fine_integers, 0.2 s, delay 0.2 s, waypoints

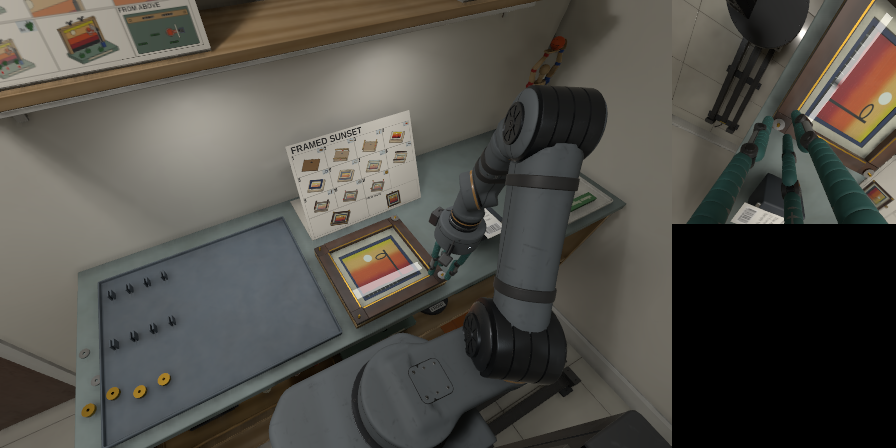R 299 -315 83, 0 1 -100, 26 97 1, 34. Base. Head -26 50. Camera 9 131 824, 58 -27 -77, -43 -90 0
29892,-31541,8345,-4043,-31149,-88,3395,0,0,0,-4472,8789

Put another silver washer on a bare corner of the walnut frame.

29877,-31321,8442,-4032,-31178,43,3395,-95,9079,34,-4329,8814
